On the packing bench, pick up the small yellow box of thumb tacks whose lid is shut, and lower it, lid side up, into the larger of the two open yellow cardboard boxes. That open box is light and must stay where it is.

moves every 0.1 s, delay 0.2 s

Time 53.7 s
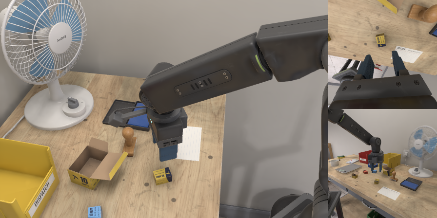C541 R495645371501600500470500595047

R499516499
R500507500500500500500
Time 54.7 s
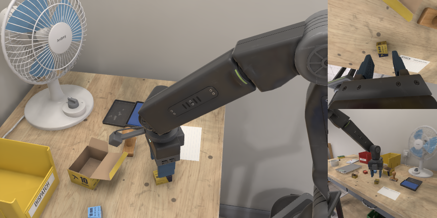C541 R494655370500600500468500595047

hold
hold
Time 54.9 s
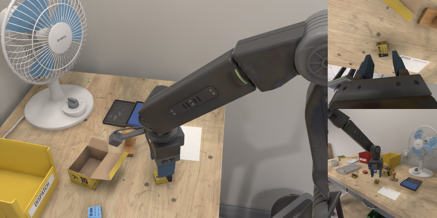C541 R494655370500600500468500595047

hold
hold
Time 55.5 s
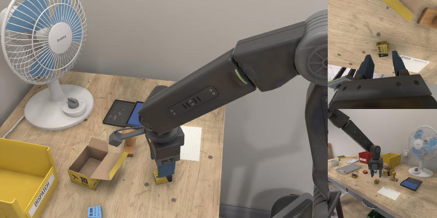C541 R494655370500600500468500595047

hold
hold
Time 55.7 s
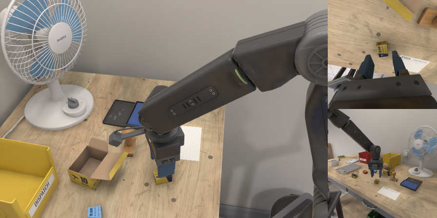C541 R494655370500600500468500595047

R500505501500500500497
R500511501
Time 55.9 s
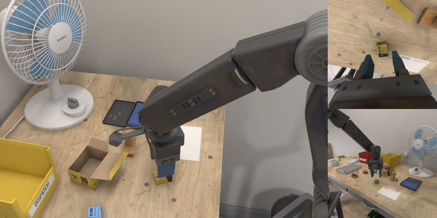C541 R494655370500600500468500595047

R500519501
R500523500
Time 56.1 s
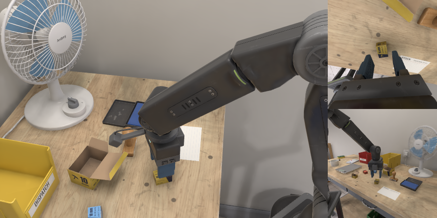C541 R494656370500600500468500595047

R500521500
R500514500500499500497
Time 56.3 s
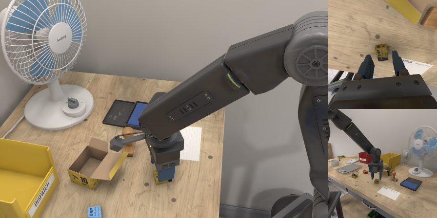C541 R494660370500600500468500595044

R500507500
R500502500500500500497
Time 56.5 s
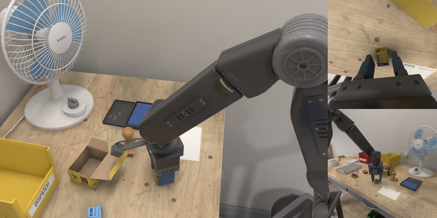C541 R494665370500600500468500595041

hold
R500500500500500500497
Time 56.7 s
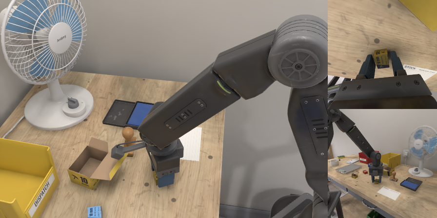C541 R494666370500600500468500595038

hold
R500500500500500500497
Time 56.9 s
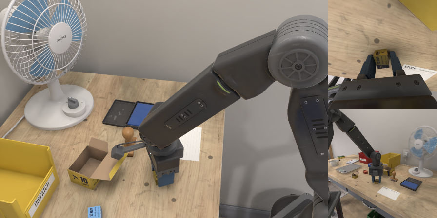C541 R494666370500600500468500595035

hold
R500500500500500500497
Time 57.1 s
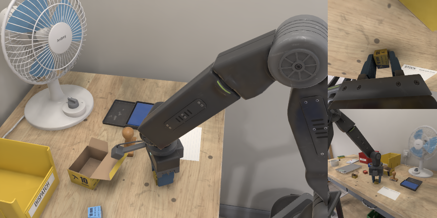C541 R494666370500600500468500595035

hold
R500500500500500500497
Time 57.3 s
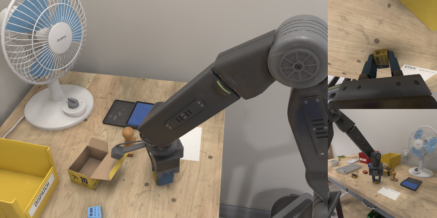C541 R494666370500600500468500595029

hold
hold
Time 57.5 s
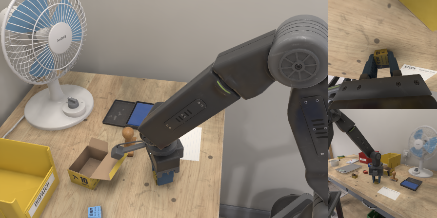C541 R494666370500600500468500595029

R500500500500500500497
hold
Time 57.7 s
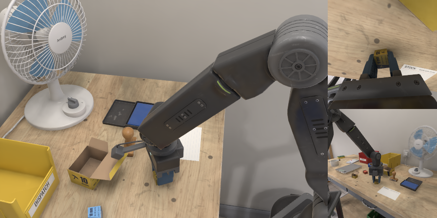C541 R494666370500600500468500595029

hold
hold
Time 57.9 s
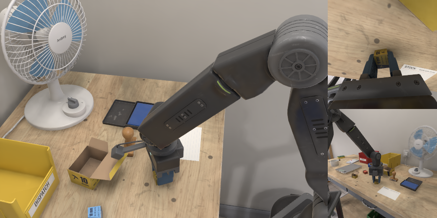C541 R494666370500600500468500595028

hold
hold
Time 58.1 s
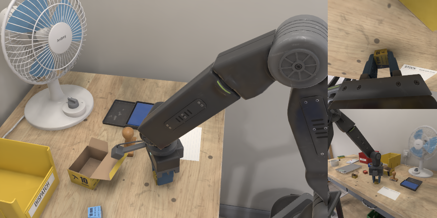C541 R494666370500600500468500595028

hold
hold
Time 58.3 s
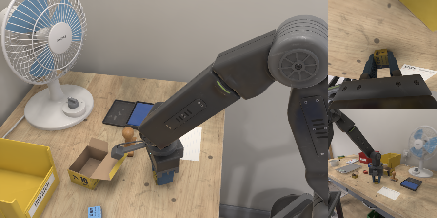C541 R494666370500600500468500595028

hold
hold
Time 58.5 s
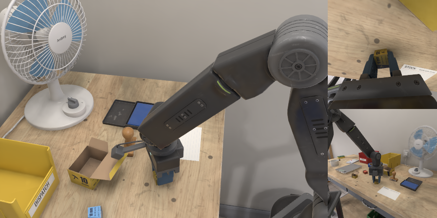C541 R494666370500600500468500595028

hold
hold
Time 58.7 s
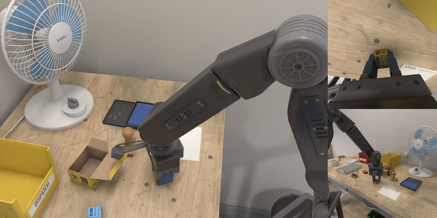C541 R494666370500600500468500595028

hold
hold
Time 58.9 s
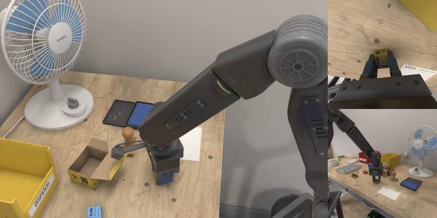C541 R494666370500600500468500595028

hold
hold
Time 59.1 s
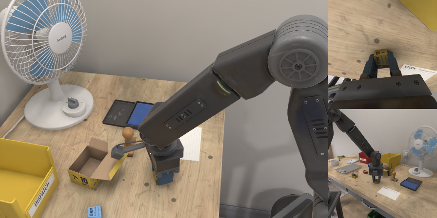C541 R494666370500600500468500595028

hold
hold
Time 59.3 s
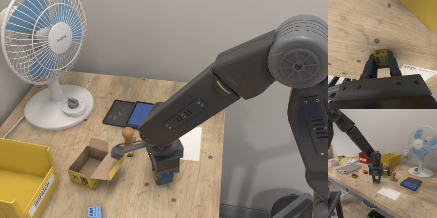C541 R494666370500600500468500595028

hold
hold
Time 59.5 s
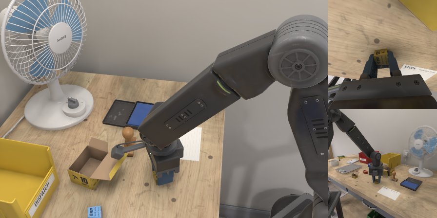C541 R494666370500600500468500595028

hold
hold
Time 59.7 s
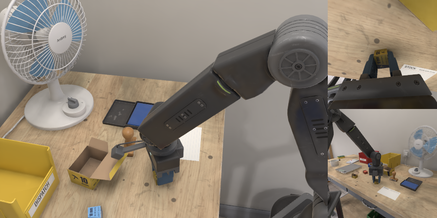C541 R494666370500600500468500595028

hold
hold
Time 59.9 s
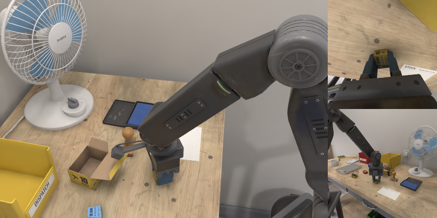C541 R494666370500600500468500595028

hold
hold
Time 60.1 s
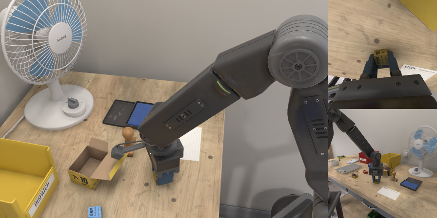C541 R494666370500600500468500595028

hold
hold
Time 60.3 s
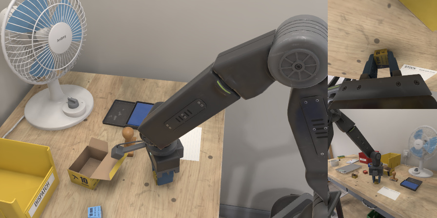C541 R494666370500600500468500595028

hold
hold
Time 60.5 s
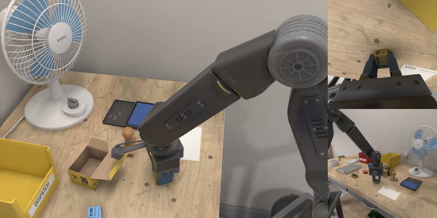C541 R494666370500600500468500595028

hold
hold
